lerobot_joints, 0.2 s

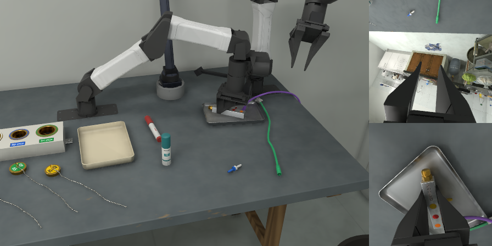R joints 73 56 46 80 88 18, 174 129 838, -4 -1 -100, -81 58 3, 20. L joints -5 -5 83 68 64 -20, 385 268 1079, 54 -39 -75, 43 89 -15, 32. Camera 1262 -276 1537, -81 21 -55, 25 97 1
{"right_j1.pos": 72.6, "right_j2.pos": 56.0, "right_j3.pos": 45.8, "right_j4.pos": 79.5, "right_j5.pos": 88.0, "right_j6.pos": 18.2, "right_grip.pos": 26, "left_j1.pos": -5.1, "left_j2.pos": -4.9, "left_j3.pos": 83.2, "left_j4.pos": 68.0, "left_j5.pos": 64.5, "left_j6.pos": -19.8, "left_grip.pos": 42}

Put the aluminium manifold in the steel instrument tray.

{"right_j1.pos": 72.6, "right_j2.pos": 56.0, "right_j3.pos": 45.8, "right_j4.pos": 79.6, "right_j5.pos": 88.0, "right_j6.pos": 18.2, "right_grip.pos": 20, "left_j1.pos": -5.1, "left_j2.pos": -4.9, "left_j3.pos": 83.2, "left_j4.pos": 68.0, "left_j5.pos": 64.5, "left_j6.pos": -19.8, "left_grip.pos": 42}
